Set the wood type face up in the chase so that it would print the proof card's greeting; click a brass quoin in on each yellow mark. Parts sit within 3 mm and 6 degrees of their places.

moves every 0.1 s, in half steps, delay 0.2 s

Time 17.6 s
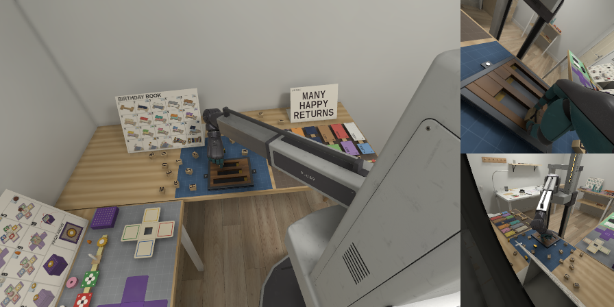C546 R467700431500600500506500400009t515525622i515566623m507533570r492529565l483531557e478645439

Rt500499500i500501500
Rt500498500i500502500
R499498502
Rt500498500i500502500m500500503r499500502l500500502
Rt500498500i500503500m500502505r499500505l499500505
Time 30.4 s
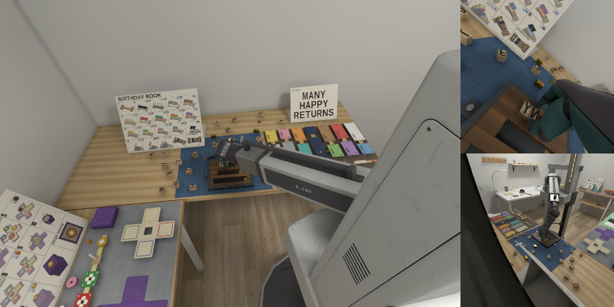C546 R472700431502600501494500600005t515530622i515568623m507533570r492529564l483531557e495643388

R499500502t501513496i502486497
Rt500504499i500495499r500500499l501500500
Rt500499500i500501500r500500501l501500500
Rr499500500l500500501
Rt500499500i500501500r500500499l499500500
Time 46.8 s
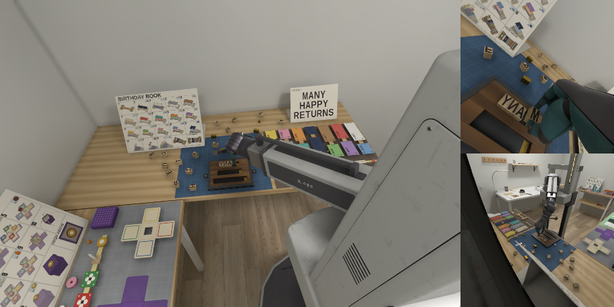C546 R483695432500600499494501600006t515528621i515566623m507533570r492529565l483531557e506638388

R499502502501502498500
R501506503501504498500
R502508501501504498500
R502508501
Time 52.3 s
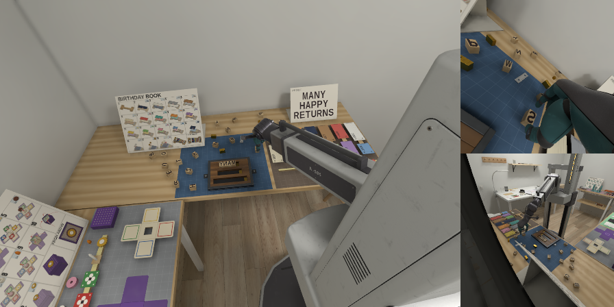C546 R512700457500600500495500600019t515521621i515574623m507537587r492531578l482532570e529643408

R502506501t500503500
Rt500503500i500498500
Rt500503500i500498500
Rt500503500i500498500
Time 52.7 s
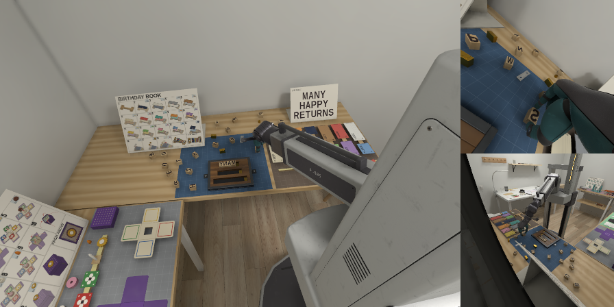C546 R512702457500600500495500600013t515526622i515570623m507537587r492531578l482532570e529645408

Rt500503500i500497500
Rt500501500i500497500
Rt500503499m500499499
Rt501510497i502490498m500498496r500499497l501499498
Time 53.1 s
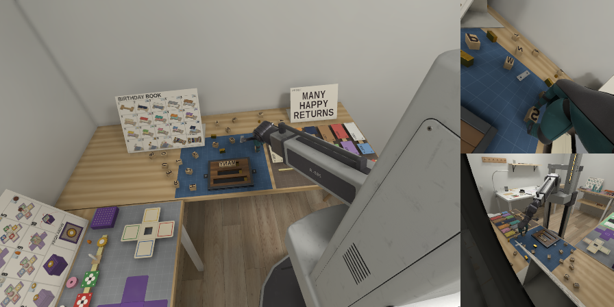C546 R512702457500600500495500600010t515528622i515569623m507537587r492531578l482532570e529645408

Rt502517494i503484496r500499496l501499496
R502494501i502483496m500498496r500499496l502499496
R500486500t501517494i502483496m500498496r500499496l502499496
R498474499500496500500t501517495m500498496r500499496l501500496
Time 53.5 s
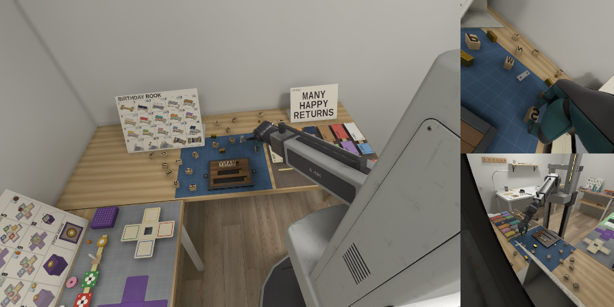C546 R512702457500600500495500600007t516529621i516567623m507535583r492530575l483531567e529644408

R495464496500488500500m500498496r500499496l501499496
R487460489500474500500m500499496r500499496l501499496
R479460480500458500500m500499496r500499496l501500496
R470466470497442501500m500499496r500499496l500500497
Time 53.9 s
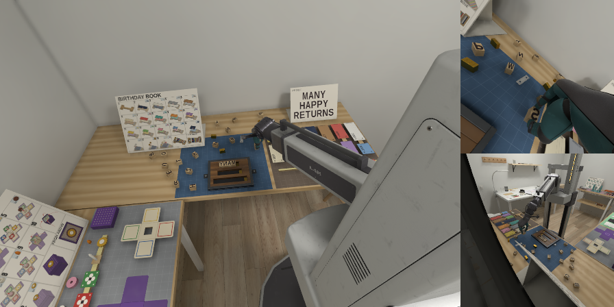C546 R511695455500600500485500599005t515530621i515567623m507533579r492529571l484530562e530638407

R462472463497430501500m500499496r500499496
R458476462499422502500m500499496r500500496l500500498
R457482459499420502500
R457488459499420502500m500500497r500500497l500501499
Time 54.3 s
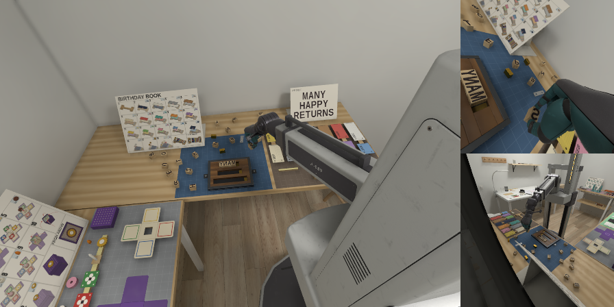C546 R504688448501600500445501583005t515530621i515567623m507532575r492528568l484530559e532634405

R457492459499418504500
R457496459499418504500
R457500459497418503500t502516494m500501498r500501498
R455500459497418501500
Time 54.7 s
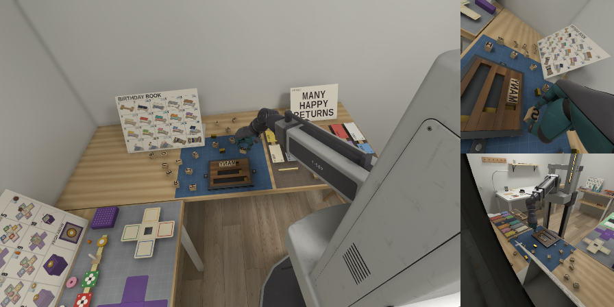C546 R493686438501600501404501529005t515530621i515567623m507532572r492528565l483531557e531631410

R455500459497420501500
R457500459497420501500
R457500459497418501500
R457502459496418501500
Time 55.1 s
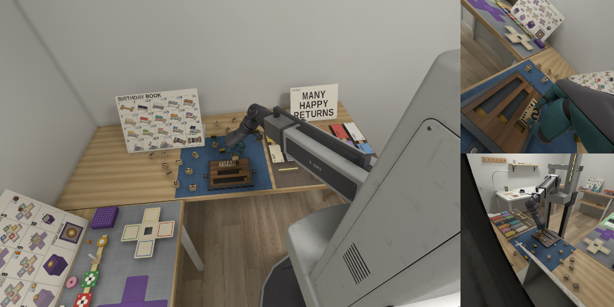C546 R484686429500600501403501476005t515530621i515567623m507533570r492529564l483531557e523631416

R457506459496420501500
R457512459498420499500
R457516459498418499500
R456518461498422499500
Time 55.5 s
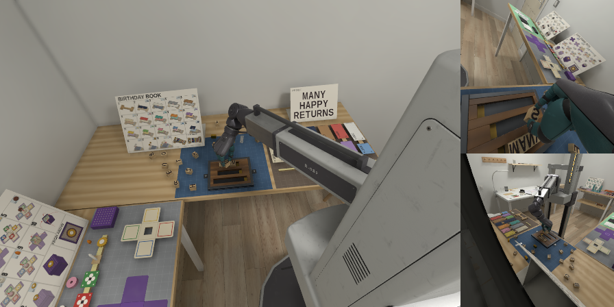C546 R474687420500600501435500424005t515530621i515567623m507533570r492529564l483531557e506633422

R460522463498428499500
R468522470498438499500
R476520477498454499500
R486516486500472500500
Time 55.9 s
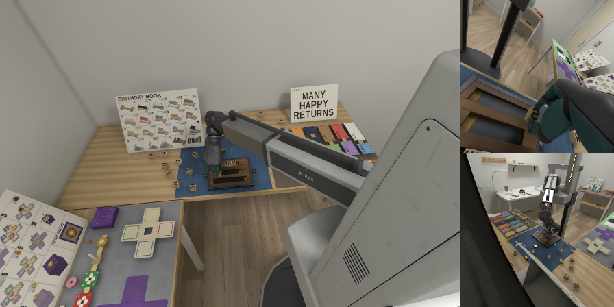C546 R465691411500600500487500401005t515530621i515567623m507533570r492529564l483531557e484636421

R494512494500488500500
hold
hold
R501500503500500500500
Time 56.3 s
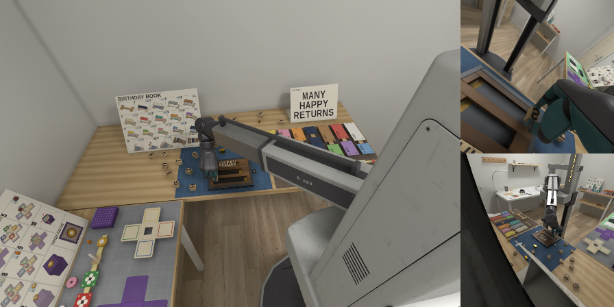C546 R462695408500600500506500400005t515530621i515567623m507533570r492529564l483531557e474640418

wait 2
R503502503
R503506503499500502500
R501508503
R501510503
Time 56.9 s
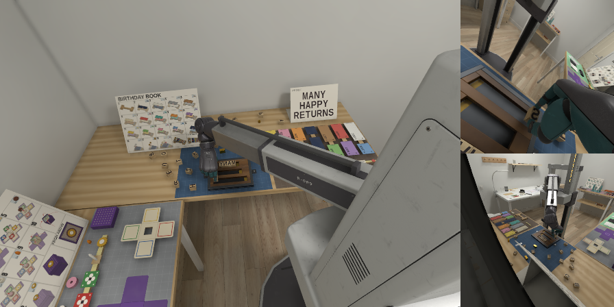C546 R462695408500600500506500400005t515530621i515567623m507533570r492529564l483531557e474640418

R502510501
R502508501
R502508501
R501508503
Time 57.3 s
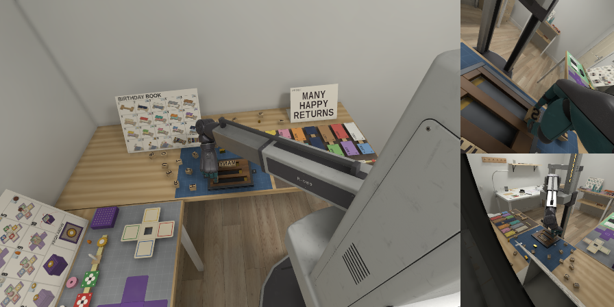C546 R462698408499600500506500400005t515530621i515567623m507533570r492529564l483531557e474643418

R501508503
R502508501
R499510502t503514495r499500498
R495508502
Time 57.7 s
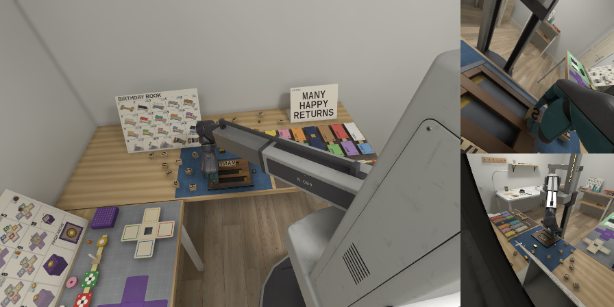C546 R462699408499600500506500400005t515531621i515568623m507533570r492529564l483531557e474644419

hold
R499500502
hold
hold
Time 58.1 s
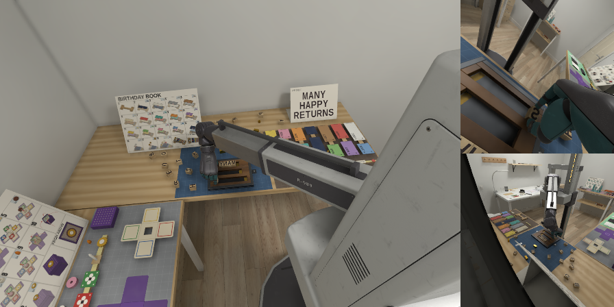C546 R461701408500600500506500400005t516530621i515568623m507533570r492529564l483531556e473645419

Rt500508498i501491499r500500499
R499498502t499500500i500499500r501500500l501500500
Rt500499500i500501500r500500499l501500500
Rr499500500l499500500
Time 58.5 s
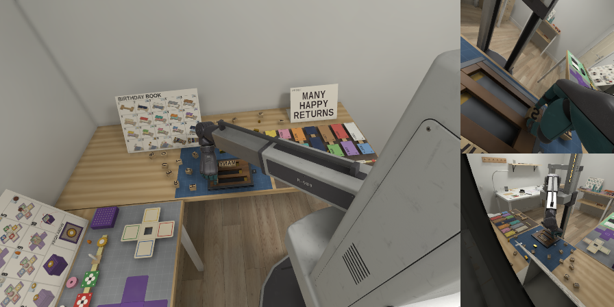C546 R461701408499600500506500400006t516530621i515569623m507533570r492529564l483531556e473645419

Rt501499500i500501500r499500500l499500500
Ri500501500
Rt500498500i500502500l501500500
R502500501
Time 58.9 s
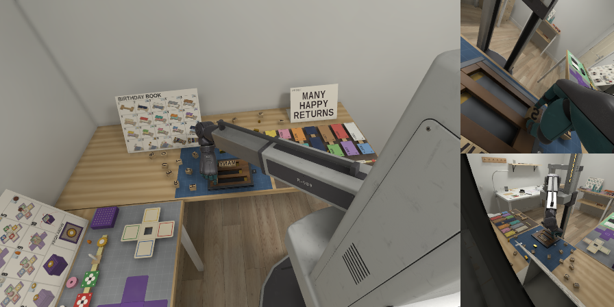C546 R461701408499600500506500400008t516528621i515570623m507533570r492528564l482531556e473645419

Rt500498500m500500501l501500501
Rt499497500m500502505r500501505l501499505
Rm500502510r500501506l500499508
Rt499497501m500500510l500500506
Ri500501500m499502509r499502508l500501509
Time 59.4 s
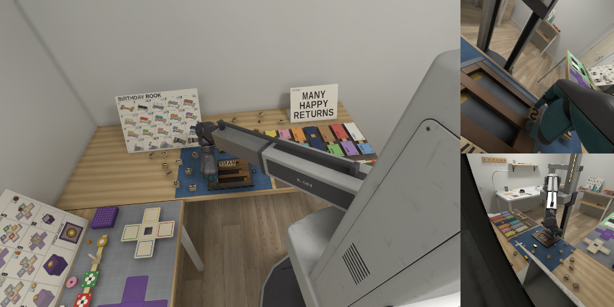C546 R461701408499600500506500400011t516526621i515572623m507533571r492529565l483531557e473645418

R502496501
R502494501m500501503r500501504
R499486502m500501503r500500502
R501478503t500503500i500498500r500500501l500501502
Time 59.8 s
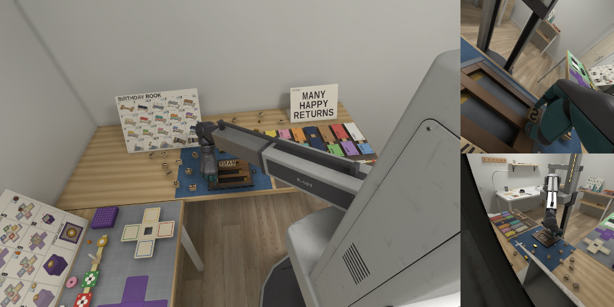C546 R461700408499600500506500400015t515523622i515572623m506535582r491531575l482531567e473645418

R504472508500506500500t500499500i500501500m500501503
R504468518498514499500t500497500i500503500l500501502
R506466536498528499500
R510468555500542500500
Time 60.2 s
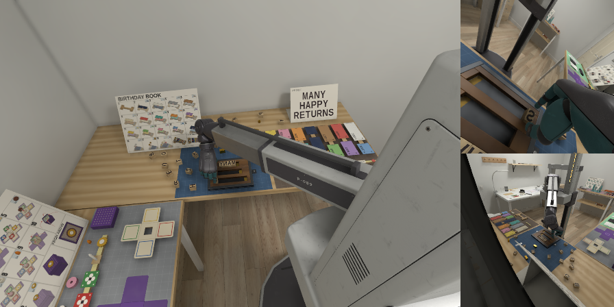C546 R461696409499600500504500400015t515524622i515572623m506536585r491531578l482532569e474641419

R513474570500556500500
R514478586500570500500
R516482593500576500500
R516488595502576501500
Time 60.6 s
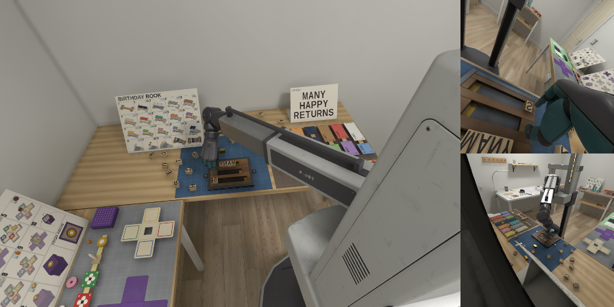C546 R462689420500600500473500404020t515520622i515575623m507536587r491531578l482532570e483635429

R516494595502578501500
R517498595502578501500
R517498595502578501500
R516500595502576501500
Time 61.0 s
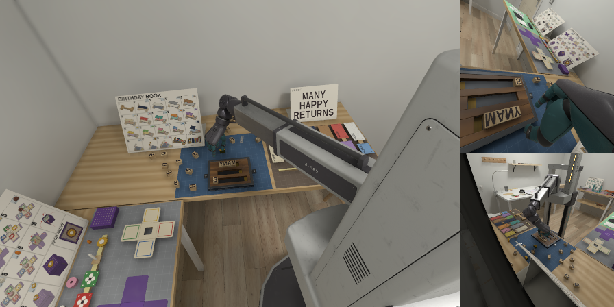C546 R466686440500600500424500435020t515520622i515575623m507536587r491531578l482532570e498633440

R517502597502578501500
R517502595502578501500
R518506593503578499500
R516510595503578499500
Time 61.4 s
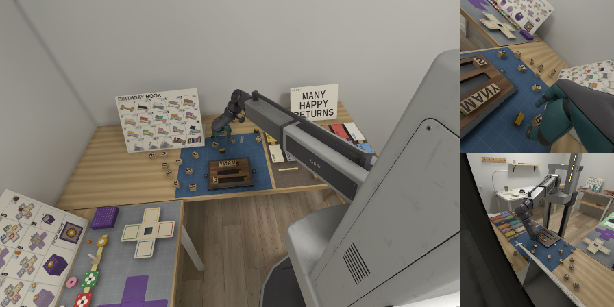C546 R469686462500600499401500489020t515520622i515575623m507536587r491531578l482532570e508633447

R516516593503576499500
R517522591503574499500
R513524577504564499500
R510524561504550499500
